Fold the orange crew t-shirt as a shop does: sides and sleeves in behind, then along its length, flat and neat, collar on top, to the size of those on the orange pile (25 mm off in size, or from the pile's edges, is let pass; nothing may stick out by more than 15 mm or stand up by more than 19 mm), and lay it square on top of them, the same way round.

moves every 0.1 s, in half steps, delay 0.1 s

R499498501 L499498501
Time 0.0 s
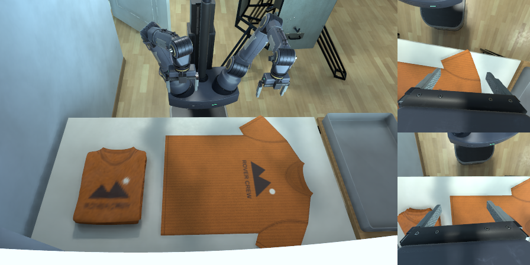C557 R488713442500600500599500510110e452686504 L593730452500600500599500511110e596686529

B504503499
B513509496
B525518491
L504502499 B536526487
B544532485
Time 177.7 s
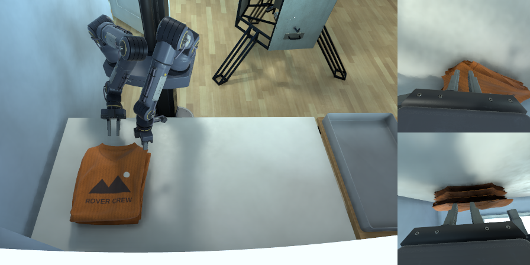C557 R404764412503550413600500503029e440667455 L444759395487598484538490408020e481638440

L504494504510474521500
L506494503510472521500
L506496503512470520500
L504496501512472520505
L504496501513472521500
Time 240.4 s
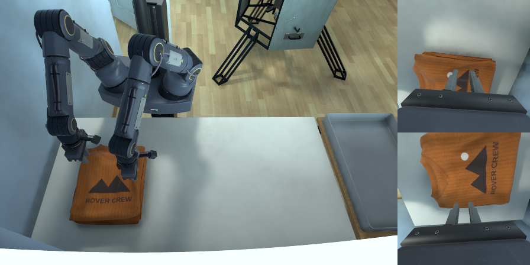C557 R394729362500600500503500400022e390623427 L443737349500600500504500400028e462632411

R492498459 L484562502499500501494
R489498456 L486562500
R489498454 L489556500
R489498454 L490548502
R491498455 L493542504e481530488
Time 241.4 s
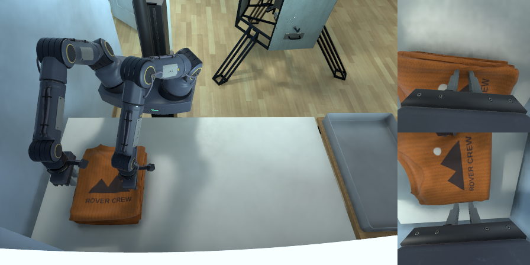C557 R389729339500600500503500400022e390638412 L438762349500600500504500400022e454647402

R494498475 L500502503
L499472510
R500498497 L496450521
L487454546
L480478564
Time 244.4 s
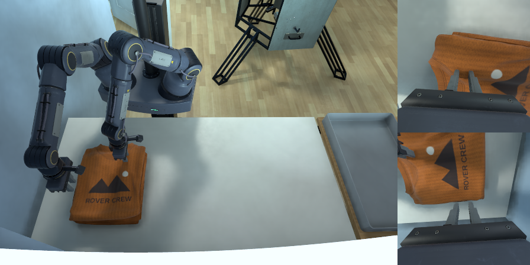C557 R387729334500600500503500400022e390642408 L424762381500600500504500400022e444637420

L501502501
L501482501
L504460501e506480520
L509438503e516464529
L518426504
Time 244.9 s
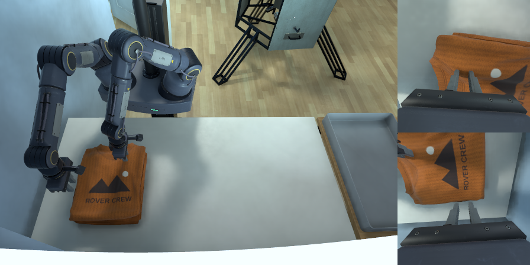C557 R387729334500600500503500400022e390642408 L424758381500600500504500400022e444636421

L538420503
L557416502
L569420503
L572424503
L564438503
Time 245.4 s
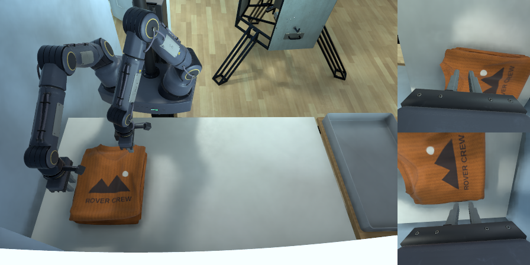C557 R388729334500600500503500400022e390642408 L437738382499600500504500400022e458622429

L548456505
L533472504
L520484502
L510492501
hold
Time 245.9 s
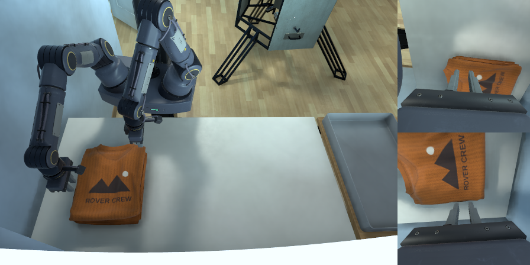C557 R388729334500600500503500400022e390642408 L446729382499600500504500400022e469616434

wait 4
L499500501
hold
hold
hold
R500510497 L494502477e481514485
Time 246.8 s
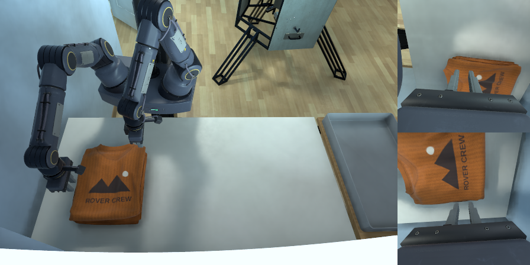C557 R388729334500600500503500400022e390642408 L446729382500600500504500400022e469616434

R500522492 L486506448
R500532489 L482512427
R501536487 L479518418
R503540489 L477526414
R500544489 L478534410
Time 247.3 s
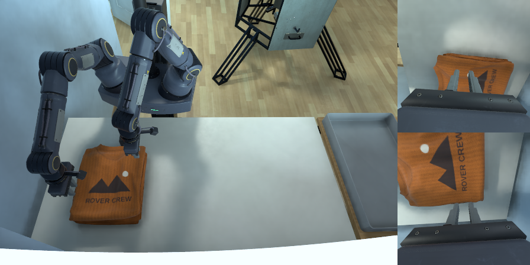C557 R387735332500600500503500400022e390647405 L442731368500600500504500400022e464622425

R498546490 L480540411
R501550493 L481546413e470572433
R503548494 L484550418
R500546494 L486554425
R501544496 L489558437
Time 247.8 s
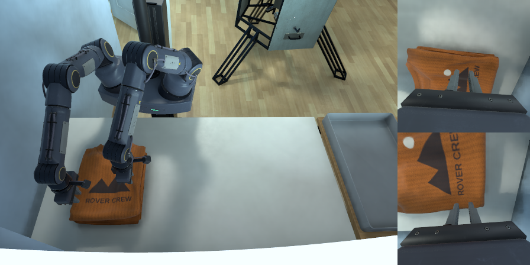C557 R388747329500600500503500400022e390655400 L437742345500600501504501400022e456639407

R501540496 L490562446
R501536499 L493560455
R500530500 L495554465
R501528501 L497542480
R501526501 L500532494
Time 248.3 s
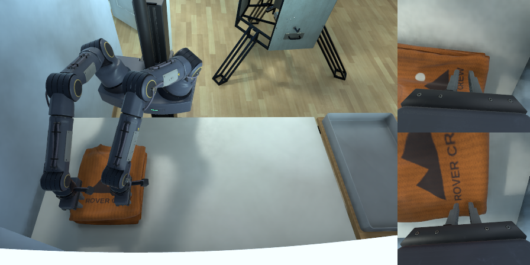C557 R387758328500600500503500400022e390662397 L435758331500600501504501400022e455658395

R501522501 L501520499
R500514500 L501514501
R501508499 L501506499
R501502496 L503500494
R501498496 L503498491
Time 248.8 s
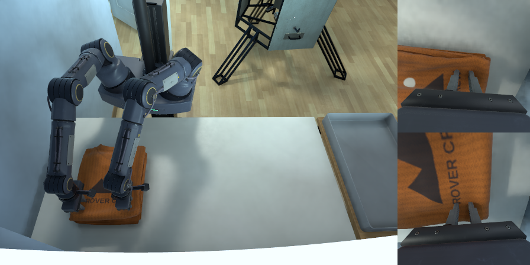C557 R388763327500600500503500400022e390666396 L435764329500600500504500400022e455662393

R503498494 L503498491
R503498494 L503500491
R503500494 L503500491
R501498493 L501498490
R500498494 L503498491
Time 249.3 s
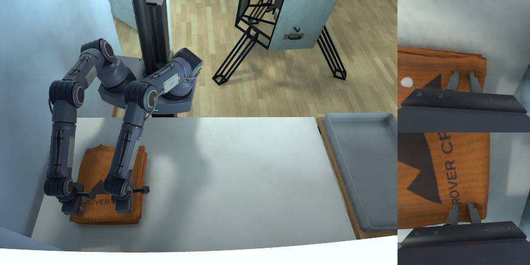C557 R388763325500600500503500400022e391668395 L435764327500600500504500400022e455665391

R500498494 L503498491
R501498496 L501498493
R503488497 L501488496
R501476501 L501478501
R501462504 L503464503
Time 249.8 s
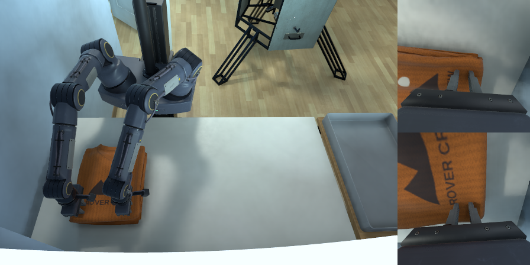C557 R388763323500600500503500400022e391670395 L435763324500600500504500400022e456666390

R500454508 L504454507
R500448511 L509448514
R499448518 L512446522e499456521
R498442528 L518440534
R498438537 L518436542
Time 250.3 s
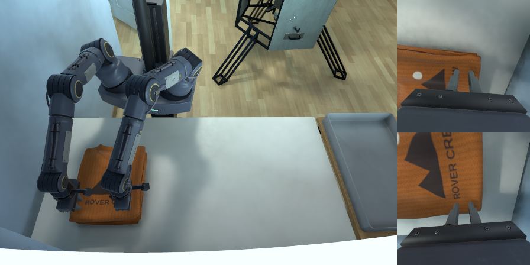C557 R388751325500600500503500400022e391661398 L437752326500600500504500400022e457657394

R498436545 L519434552
R497442552 L520440560
R495446557 L520446566
R496454559 L518454568
R498464557 L515464565
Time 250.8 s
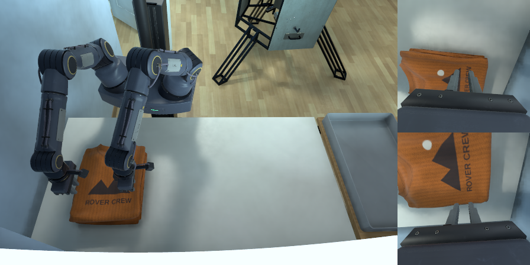C557 R387737337500600500503500400022e390643408 L442736340499600499504500400022e461638406

R497474550 L511474555
R499484530 L508486532
L504494513
hold
hold
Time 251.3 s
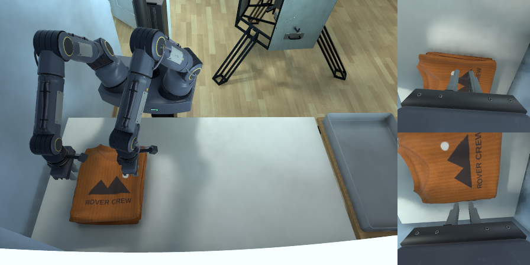C557 R386731346500600500503500400022e388634415 L444731351500600500504500400022e464629414

R492514506500500500506 L486516503500500500507
R483532509500500500515 L472534501500500500515
R476550510 L463552501e460536481
R476558510500500500521 L465560499500500500521
R480562509 L470568502
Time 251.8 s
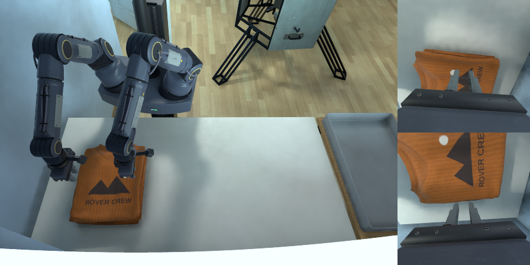C557 R383737347500600500503500400031e387636413 L440737350500600500504500400022e459633412

R485560507 L479566502500500500510
R489554506 L487562502
R493548504 L493554502
R497540503 L497544503
R500536503500500500503 L500534503
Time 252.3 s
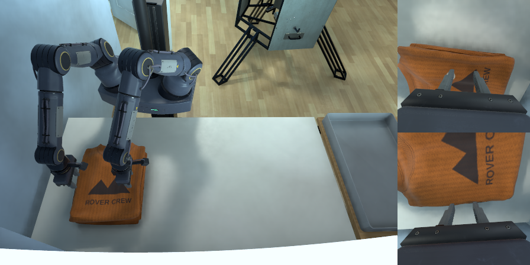C557 R379752348500600500503500400043e385642408 L434754350500600501504501400046e453643406

R501540501 L501532501
R504542501 L504532501
R504532501 L504526501
R506520503 L506516503
R509510503 L509508503
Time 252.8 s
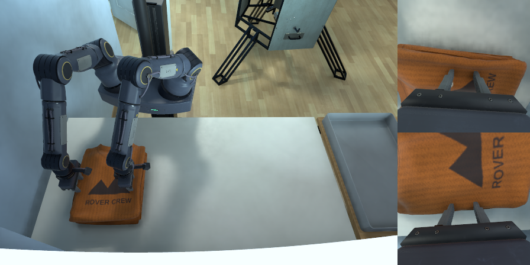C557 R379762348500600501503501400046e385648404 L434763350500600500504500400046e452648403

R509504503 L510504501
R510500501 L510502501
R510500501 L509500503
R510500501 L509498503
R509498503 L510496501
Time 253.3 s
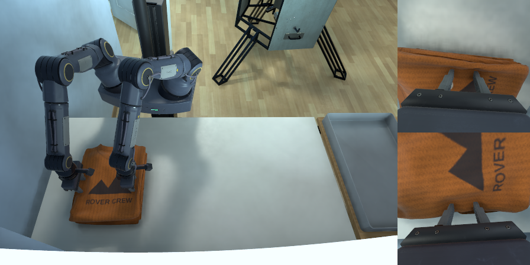C557 R381764349500600500503500400046e386649404 L436764350500600500504500400046e453648402

R506488503 L507490501
R503478503 L503480503
R497462511 L497466511
R495454526 L495460526e495470528
R490456548e484452537 L490464551
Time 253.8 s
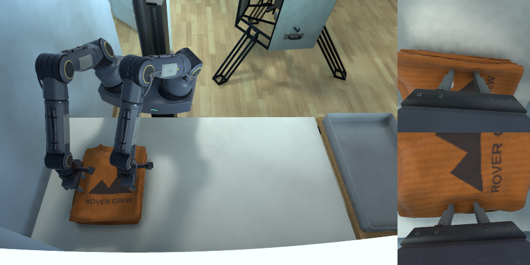C557 R382760349500600501503501400046e387646405 L437761351500600500504500400046e454645403

R486470572 L486474572
R485486582 L485488580
R487498577 L487502577
R493512551 L495514551
R496524524 L499522524500500500500
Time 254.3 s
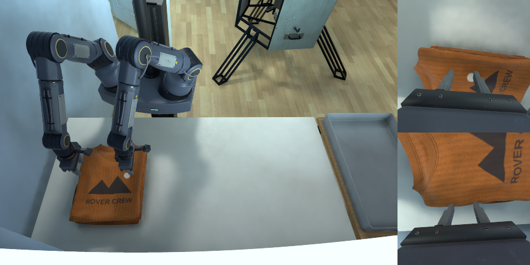C557 R379754366500600500503500400046e383634415 L433756368500600500504500400046e451636414

R500536508 L503528508
R504540501 L503530503
R506532503 L506526503
R506520503 L506518503
R507508501 L507510504
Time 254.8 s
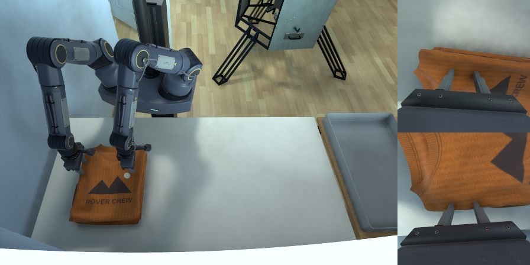C557 R378762369500600500503500400046e383638412 L433763371500600500504500400046e449639412

R508504500 L509504503
R510500501 L510500501
R509500503 L510500501
R509498503 L510500501
R509498503 L510498501
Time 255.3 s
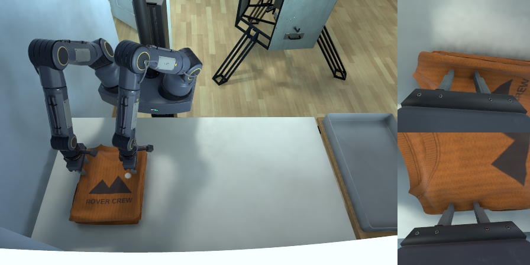C557 R380764369500600500503500400046e384639411 L435764371500600500504500400046e450640411

R507490501 L507488501
R504478501 L504478501
R504458501 L504462501
R504444501 L506450503e509472525
R503438497 L509446503
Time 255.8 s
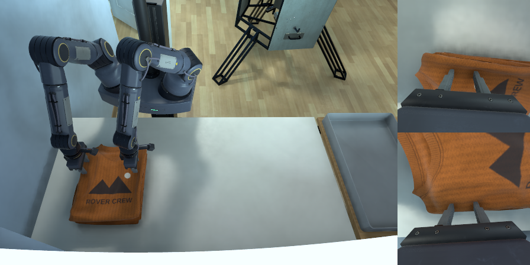C557 R381760369500600500503500400046e385636413 L437760371500600500504500400046e452637413

R503436491 L511444500
R502432480 L517440497
R502428469 L521432495
R496430458 L527428492
R490436449 L528430488
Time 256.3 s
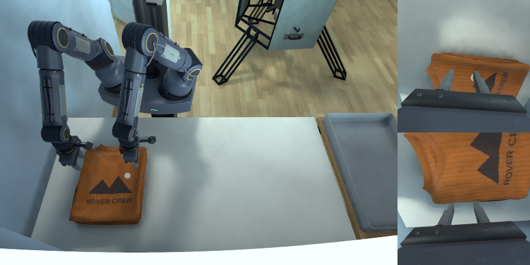C557 R382743365500600500503500400046e385629421 L440745370500600500504500400046e458628420

R486448445 L527440487
R488462449 L524452487e519484512
R492480470 L514472491
hold
R500498500
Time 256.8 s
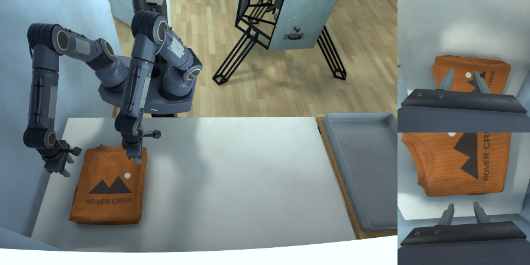C557 R379731352500600501503501400046e385630419 L446731367500600500504500400046e465622424

hold
R500502500499500501495 L503502506500500500495
R489516492 L507516518
R477530481500500500490 L512530534500500500490
R470548474 L516546546
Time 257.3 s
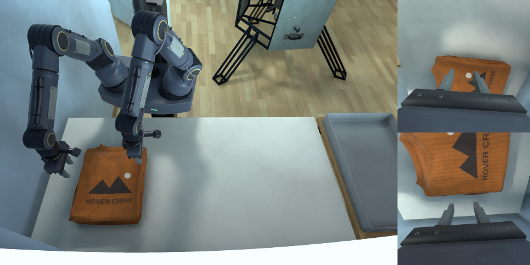C557 R378732351500600500503500400046e385631418 L446732368500600500504500400041e465622424

R468558472 L517556549
R473566474 L516566546
R475566476 L516568541
R484560482 L513562532
R490554487 L509556522
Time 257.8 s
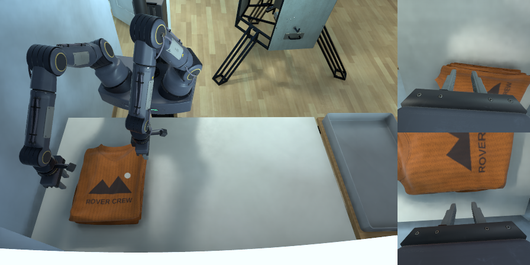C557 R371747344500600501503501400036e381644408 L450747379500600500504500400036e463624422

R496552496 L504552513
R500550500 L503550506
R501550501 L501550501e481536468
R501548501 L501548501
R500540503 L501540501
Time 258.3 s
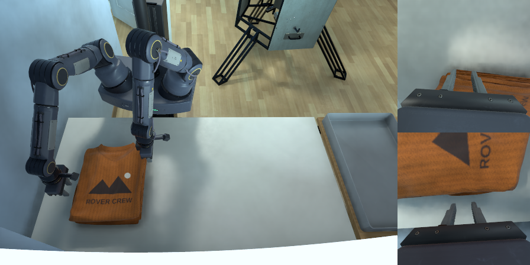C557 R369762342500600501503501400036e380653402 L451762382500600500504500400036e460632413

R503530503 L500532503
R510514501 L493516502
R516502501 L487504502
R518492504 L483492500
R518488504 L484488502
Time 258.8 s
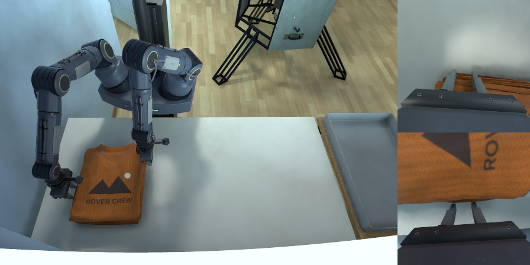C557 R371768342500600500503500400036e381657400 L450769382500600500504500400036e457637409

R517488502 L486488500
R517492502 L486492500
R518496501 L483496500
R517498502 L484498502
R511498503 L490500502
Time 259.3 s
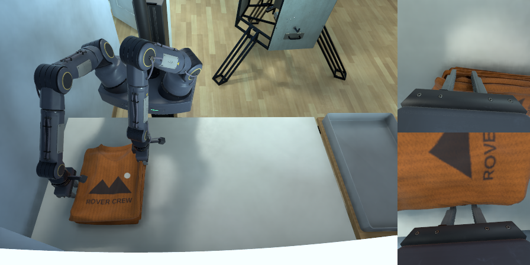C557 R375767343500600500503500400036e383656401 L446767382500600500504500400036e455636412

R503498503 L499500501
R489498500 L514498503
R475498501 L528498502
R466498501 L537500502
R466500498 L534502499
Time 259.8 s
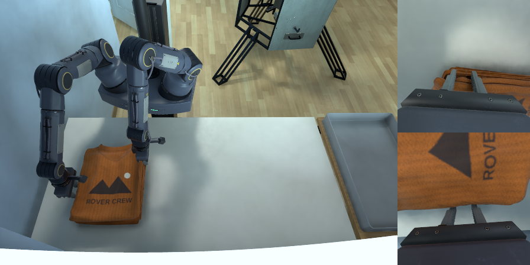C557 R374767343500600500503500400036e383656401 L447767382500600500504500400036e456636411

R478502479 L524502478
R494504461 L510504455
R502504446 L504504432
R504504441 L503504425e501530470
R503502445 L501502429
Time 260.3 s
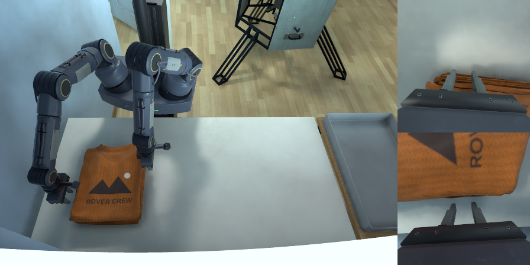C557 R369768335500600501503501400036e380663398 L452768374500600500504500400036e460638406

R505502455 L499502443
R511500474 L492502468
R517500494 L486500489
R520494502 L483494500
R518488504 L484488502
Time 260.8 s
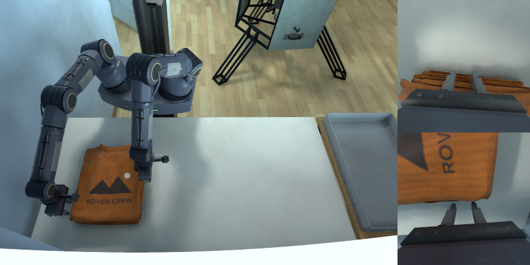C557 R371768325500600501503501400036e382674395 L451769361500600501504501400036e459643402

R517488502 L486488503
R517492502 L484492502
R517496502 L484498502
R517498502 L484500502
R511498503 L490498502
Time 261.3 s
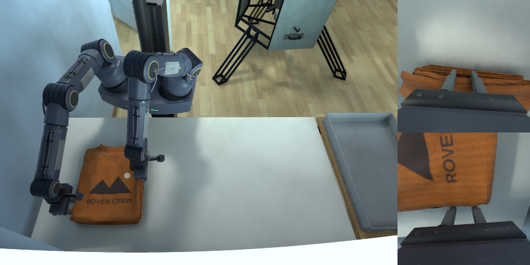C557 R376767326500600500503500400036e384671395 L447767361500600500504500400036e457643403

R503498503 L499498501
R487498502 L513498501
R475496501 L528498502
R468498502 L535500504
R466496501 L534498502
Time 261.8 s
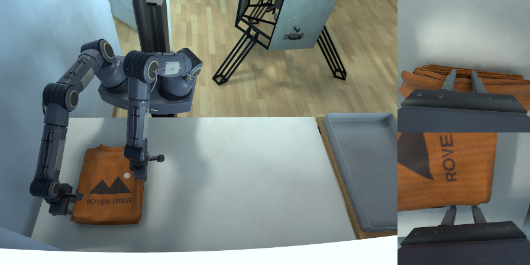C557 R374767325500600500503500400036e384672395 L448767361500600500504500400036e458642403

R476478502 L523476502
R493452502 L508450500
R506422503 L499424499e505458535
R514408505 L493410493e505456541
R523404505 L487406485e508462538
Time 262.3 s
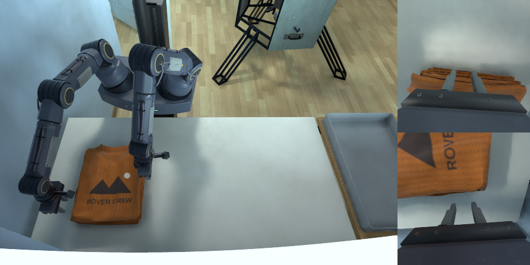C557 R370758325500600500503500400036e381667396 L452758361500600500504500400036e462636407

R530404506 L484406473e509470531
R534414511500500500500 L485416464e506484517
R536426515 L485426458
R530448515 L488446463
R521466512 L492466473
